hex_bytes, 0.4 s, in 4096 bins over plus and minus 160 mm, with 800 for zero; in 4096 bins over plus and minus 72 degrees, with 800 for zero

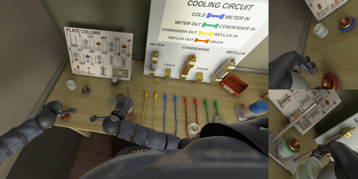R -44 640 265, 24 95 20, 9 -23 97, 49, tips 15 14 125, 24 77 126, 6 78 125, -10 43 56, -22 42 51. L -431 684 248, -21 98 -2, 38 7 -92, 29, tips 15 -25 125, 24 -69 125, 6 -69 125, -10 -40 66, -21 -39 59. Base. Head -15 60. Camera 753, 0 86 51, 100 0 0

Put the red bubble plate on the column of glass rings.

A1BA677957B984F69DA5A800800800800800800800800800800800800800800800800800800800800800B12800800800800800800800800800800800800800800800800800800800800
